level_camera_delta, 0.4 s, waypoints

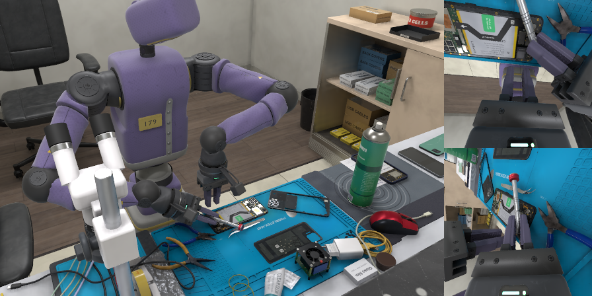R -20 635 691, 84 53 14, -31 67 -67, 7. L -22 621 741, -3 100 -1, -86 -3 -50, 14. Camera 666, 0 53 85, 100 -1 0

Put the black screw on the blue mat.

R500500500500500500493 L499508499501498497500
